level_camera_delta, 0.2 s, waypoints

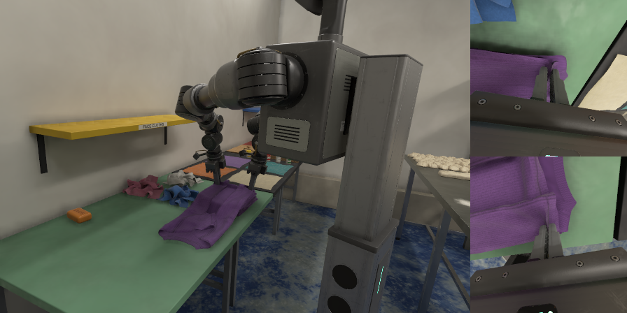R 96 406 1148, -16 99 7, 35 -1 94, 3. L -56 405 1199, 15 96 22, 34 -26 91, 7. Base. Camera 467, 1 23 97, 100 -6 0

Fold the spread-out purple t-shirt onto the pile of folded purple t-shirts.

R499502500500500500502 L500502501500500500499 B500500500
